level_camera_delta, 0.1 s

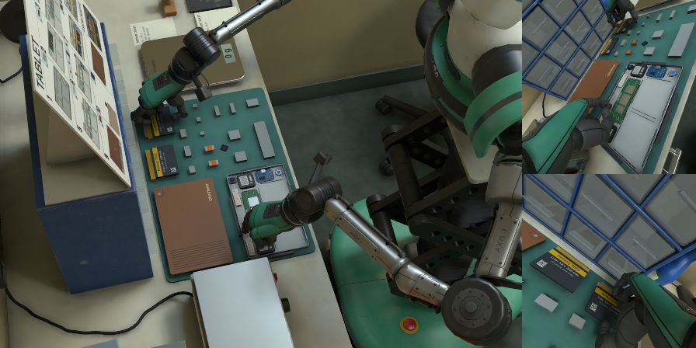R -202 1360 1097, 1 100 0, -97 1 -24, 28, tips 16 18 107, 16 77 107, 6 44 71, -9 40 63, -21 39 57. L 43 1342 795, 13 99 -4, 95 -13 -28, 0, tips 32 -78 94, 29 -110 121, 5 -41 64, -10 -38 59, -22 -37 55. Base. Camera 1370, 1 82 58, 100 -1 0

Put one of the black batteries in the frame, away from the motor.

R500495500500500500485t500503500i501496499m500500498r500500498l500499499 L500502499500500499500t500500500i500502501m500500500r500501500l501500500 B500500500
